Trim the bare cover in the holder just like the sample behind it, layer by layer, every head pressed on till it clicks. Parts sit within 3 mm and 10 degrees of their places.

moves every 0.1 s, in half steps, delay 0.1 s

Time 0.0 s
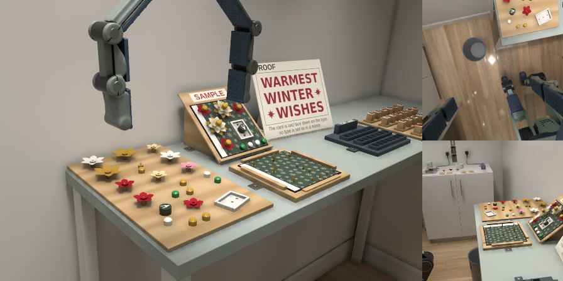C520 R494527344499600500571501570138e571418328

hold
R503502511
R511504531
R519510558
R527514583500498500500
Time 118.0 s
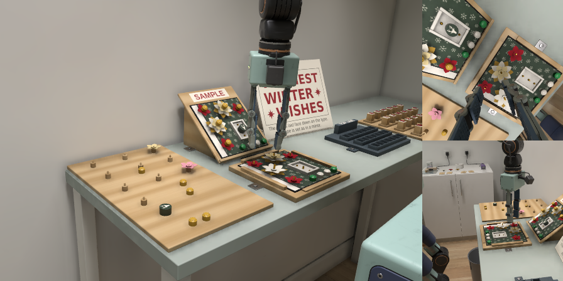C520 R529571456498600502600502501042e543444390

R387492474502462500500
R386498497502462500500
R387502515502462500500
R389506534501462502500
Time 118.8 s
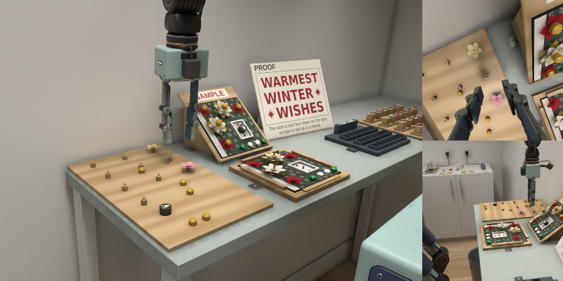C520 R482570460497600502583501556042e526459393

R445524556503466503500
R465522543503474503500
R481520528503484503500
R491514512501492502500
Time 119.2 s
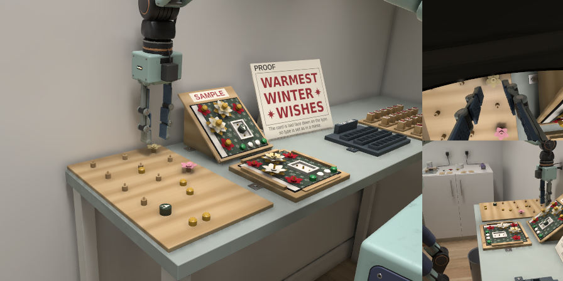C520 R470575472495600503567501574042e521480401

R497506505502496500500
hold
hold
hold
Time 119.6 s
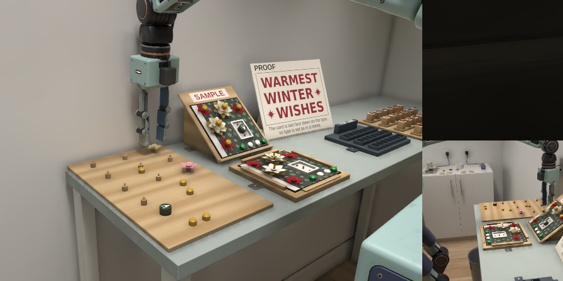C520 R469577474495600504564501577042e521484402

R500510500
R500518500
R500518500
R500510502
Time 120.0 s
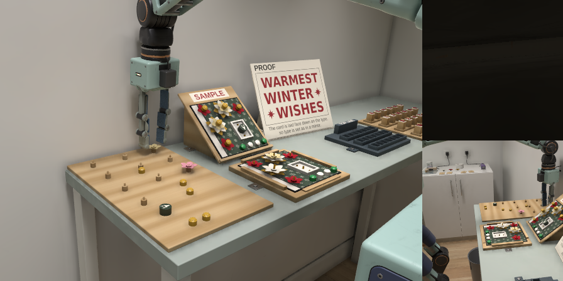C520 R469579474495600504564501577042e521485402

hold
hold
R500500500500500500485
hold
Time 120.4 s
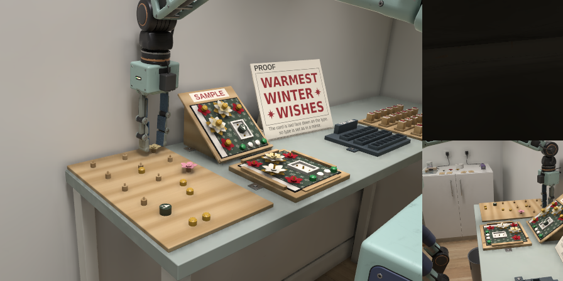C520 R469580474495600504564501577042e520486402

hold
hold
hold
R500500500500500500494
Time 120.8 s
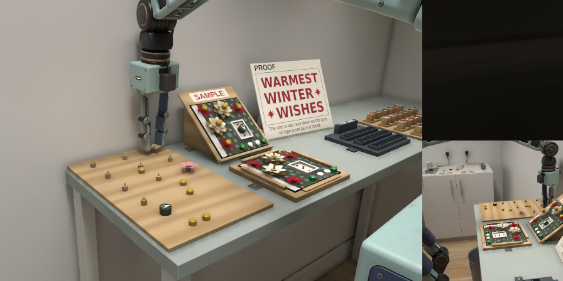C520 R469580474495600504564501577032e520486402

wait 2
R503480497
R508462492
R532454471500502500500
R554462447500506500500
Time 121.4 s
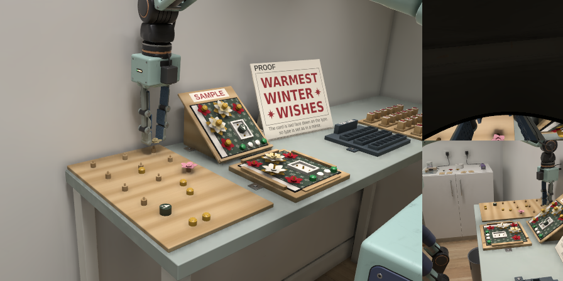C520 R470575472494600504564500577032e521481401

R579466431500510500500
R595474424498514500500
R607484425496516499500
R613488433497514497500
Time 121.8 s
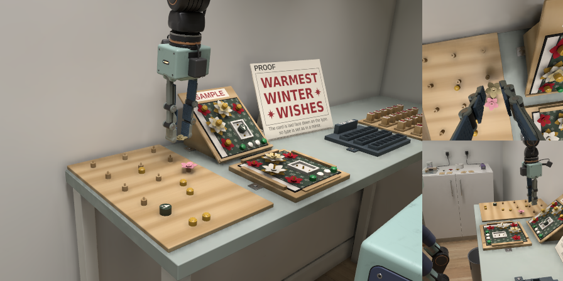C520 R488568458494600506570500571032e530455392

R617496444497514497500
R620502455496516499500
R623508468496516499500
R621512484499514498500
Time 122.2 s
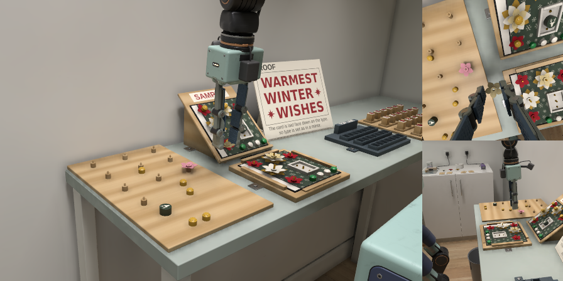C520 R513568446494600506578501563032e542440385

R605522499499514498500
R580528509498512500500
R549530510498508500500
R523526506500506498500
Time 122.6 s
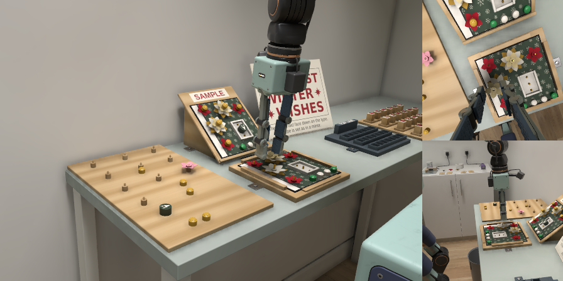C520 R534573447495600505584501555032e552437386

R506516501
hold
hold
R500500500
R500502502
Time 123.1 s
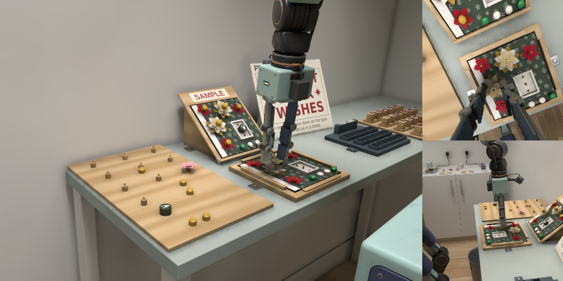C520 R536575447496600505585500553032e552439388

R500504502
R500506500
R500506500
R500506500
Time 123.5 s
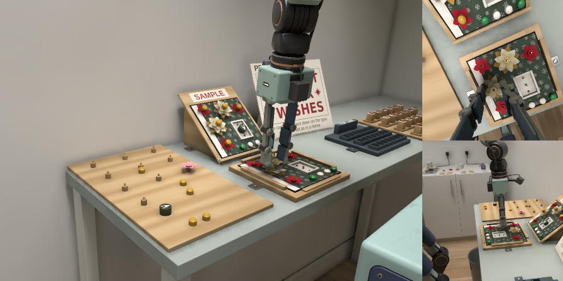C520 R536576447496600505585500553032e552440389

R500508500
R500510500
R500510500
R500510500
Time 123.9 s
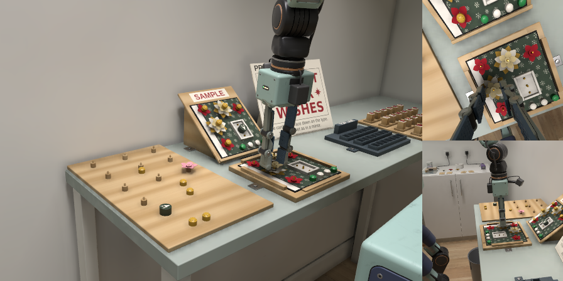C520 R536578447496600506585500553032e552441390

R500508500
R500506500
R500500500
hold
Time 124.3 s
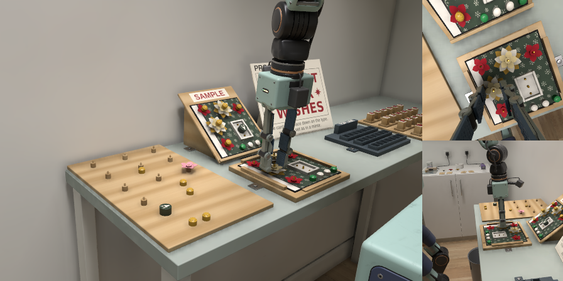C520 R536579447496600506585500553032e552441390

hold
hold
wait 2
R500500500500500500510
R500500500500500500506
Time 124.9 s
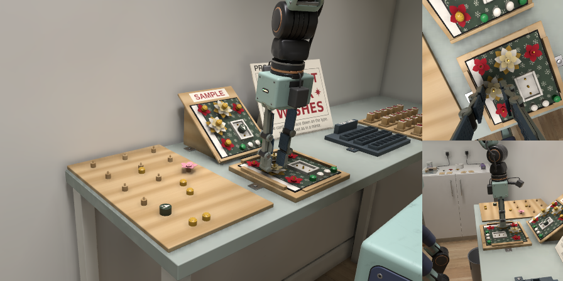C520 R536579447496600505585500553032e552441390

hold
hold
R500490500
R496472499
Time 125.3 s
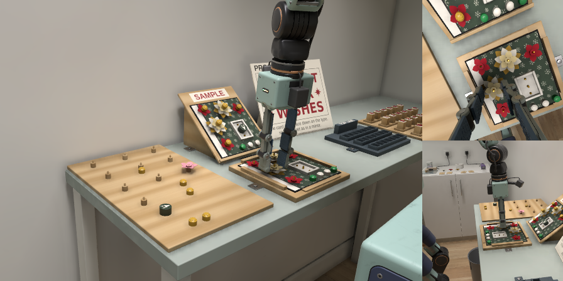C520 R536579447496600505585500553038e552441390

R475458492500498500487
R437456480
R406468471499494498500
R387482464497490497500
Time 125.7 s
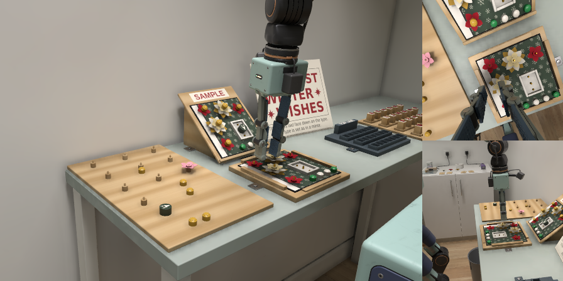C520 R529571445496600506584500554025e549437385

R378496460495490497500
R378508460495490497500
R391518465496490499500
R412528472498492500500
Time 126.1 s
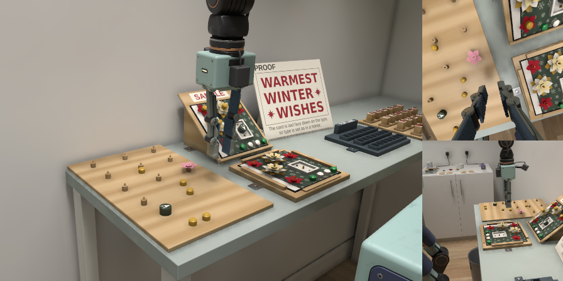C520 R503569437498600502580500560025e536439381

R439532481498494500500
R466532489498496500500
R488522497
R498510500500498502500
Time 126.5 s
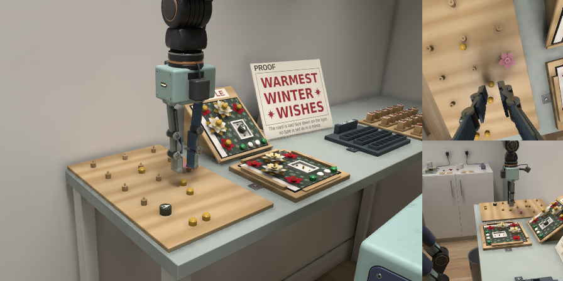C520 R489576432500600500577500564025e527445382

hold
hold
hold
R500508500
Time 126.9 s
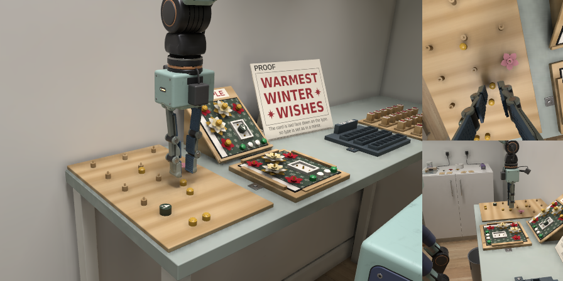C520 R489577432499600500576501565025e527446382

R500518498
R500522498
R500518500
R498512500
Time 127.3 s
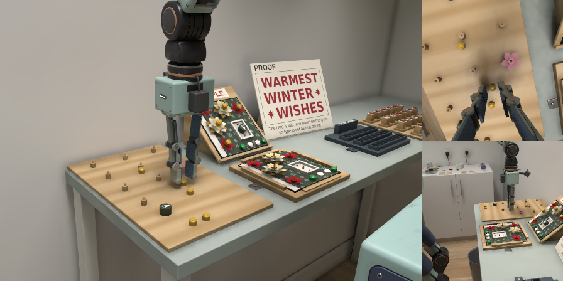C520 R489581432499600500576501565025e526448383

R500508500
R500504500
hold
R500500500500500500475
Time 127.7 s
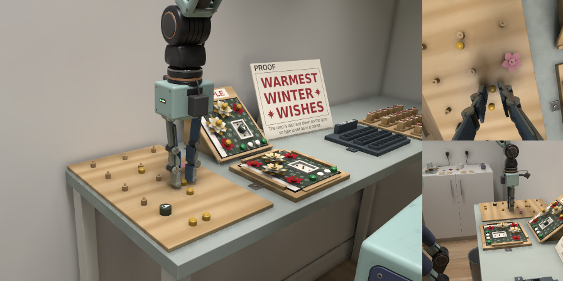C520 R489582432499600500576501565025e526449384

hold
hold
hold
hold
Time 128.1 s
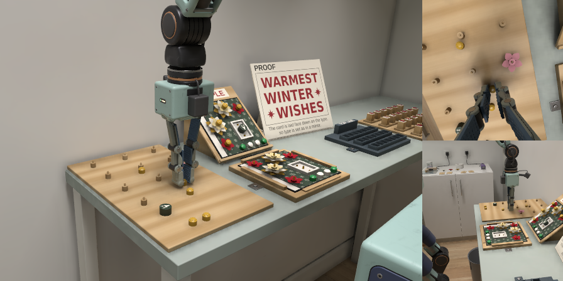C520 R489582432499600500576501565013e526449384

hold
hold
hold
R500480500
R505460503
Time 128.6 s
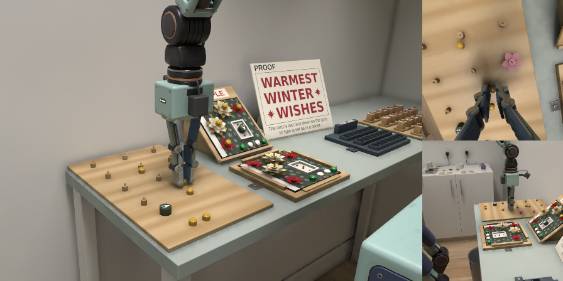C520 R489582432499600500576501565013e526449384

R530450520
R558450539
R583460555
R600474564
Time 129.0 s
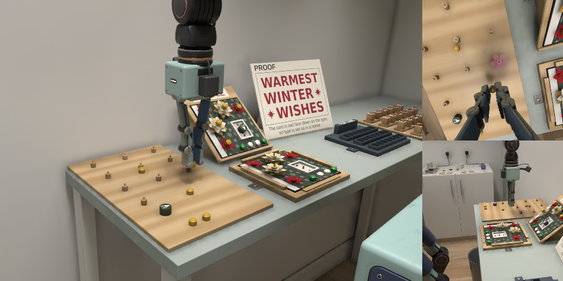C520 R495572436499600500576500565013e532443383

R605486567
R607492569
R603500568
R607506569
